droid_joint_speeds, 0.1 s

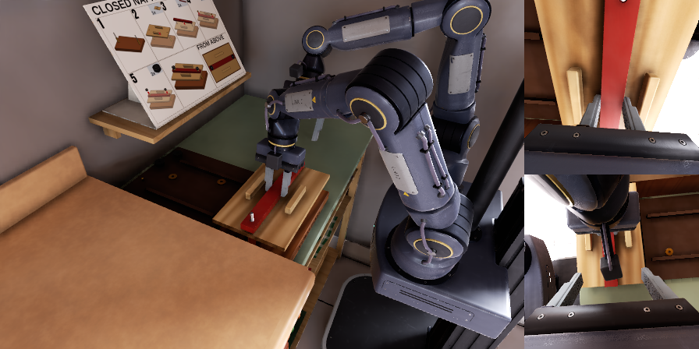R joints -68 37 -55 91 38 68 -84, 430 49 215, 1 43 -90, 100 -2 0, 95. L joints 0 25 21 104 -39 68 -51, 427 170 111, -1 15 -99, -100 3 1, 33. Torso joints 438. Base. Camera 161 797 680, 35 -71 -61, -89 -45 1

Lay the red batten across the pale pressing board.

[0.00, 0.00, 0.00, 0.00, 0.00, 0.00, 0.00, 0.14, -0.01, 0.02, -0.01, 0.02, -0.02, -0.03, 0.03, 0.79, 0.000, 0.000, 0.000, 0.00]
